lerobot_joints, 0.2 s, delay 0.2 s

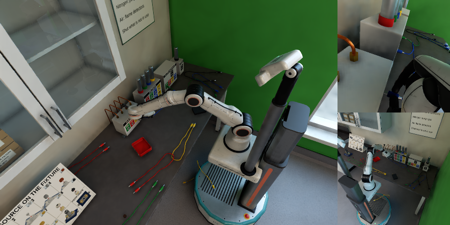R joints -21 47 74 -68 82 119, 764 93 892, 31 -3 -95, -9 -100 1, 0, tips 22 53 155, 26 81 157, 9 64 88, -14 62 79, -32 60 71. Torso joints 508. Base. Camera -9 833 2049, 39 -55 -73, -86 -51 -7
{"j1.pos": -21.0, "j2.pos": 47.1, "j3.pos": 73.6, "j4.pos": -67.8, "j5.pos": 82.4, "j6.pos": 118.6, "grip.pos": 0, "thumb_x.pos": 22.4, "thumb_y.pos": 53.2, "thumb_z.pos": 154.6, "index_x.pos": 25.7, "index_y.pos": 80.6, "index_z.pos": 156.9, "middle_x.pos": 9.3, "middle_y.pos": 64.2, "middle_z.pos": 88.4, "ring_x.pos": -14.1, "ring_y.pos": 61.6, "ring_z.pos": 78.9, "little_x.pos": -31.6, "little_y.pos": 59.9, "little_z.pos": 71.5, "t1.pos": 507.9, "forward.pos": 0.0, "left.pos": 0.0, "turn_left.pos": 0.0}

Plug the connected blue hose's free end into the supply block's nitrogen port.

{"j1.pos": -20.7, "j2.pos": 48.4, "j3.pos": 71.6, "j4.pos": -68.0, "j5.pos": 82.4, "j6.pos": 118.3, "grip.pos": 0, "thumb_x.pos": 28.0, "thumb_y.pos": 77.4, "thumb_z.pos": 140.5, "index_x.pos": 31.4, "index_y.pos": 56.7, "index_z.pos": 141.0, "middle_x.pos": 9.3, "middle_y.pos": 64.2, "middle_z.pos": 88.5, "ring_x.pos": -14.2, "ring_y.pos": 61.7, "ring_z.pos": 78.9, "little_x.pos": -31.0, "little_y.pos": 59.9, "little_z.pos": 71.5, "t1.pos": 507.9, "forward.pos": 0.1, "left.pos": 0.0, "turn_left.pos": 0.0}
